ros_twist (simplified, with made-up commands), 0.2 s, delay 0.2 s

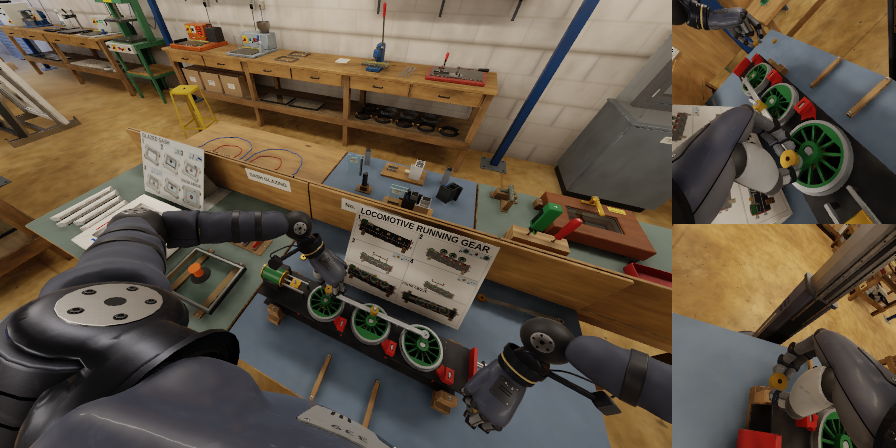R 284 -224 149, 0 0 -100, -94 33 0, 17, tips 15 29 124, 24 61 126, 6 60 125, -10 43 56, -22 42 51. L 375 184 164, 0 0 -100, 17 99 0, 17, tips 15 -27 125, 24 -59 125, 7 -60 125, -10 -44 56, -22 -42 51. Base. Camera 120 35 771, 60 30 -74, 45 -89 0

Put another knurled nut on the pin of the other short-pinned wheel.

right_twist: {linear: {x: 0.152, y: 0.200, z: 0.061}, angular: {x: -0.01, y: 0.02, z: 1.34}}
right_gripper: {position: 0.002}
right_thumb: {thumb_x: 0.000, thumb_y: 0.000, thumb_z: 0.000}
right_index: {index_x: 0.000, index_y: 0.000, index_z: 0.000}
right_middle: {middle_x: 0.000, middle_y: 0.000, middle_z: 0.000}
right_ring: {ring_x: 0.000, ring_y: 0.000, ring_z: 0.000}
right_little: {little_x: 0.000, little_y: 0.000, little_z: 0.000}
left_twist: {linear: {x: 0.000, y: 0.000, z: 0.000}, angular: {x: 0.00, y: 0.00, z: 0.00}}
left_gripper: {position: 0.003}
left_thumb: {thumb_x: 0.000, thumb_y: 0.000, thumb_z: 0.000}
left_index: {index_x: 0.000, index_y: 0.000, index_z: 0.000}
left_middle: {middle_x: 0.000, middle_y: 0.000, middle_z: 0.000}
left_ring: {ring_x: 0.000, ring_y: 0.000, ring_z: 0.000}
left_little: {little_x: 0.000, little_y: 0.000, little_z: 0.000}
cmd_vel: {linear: {x: 0.000, y: 0.000}, angular: {z: 0.00}}
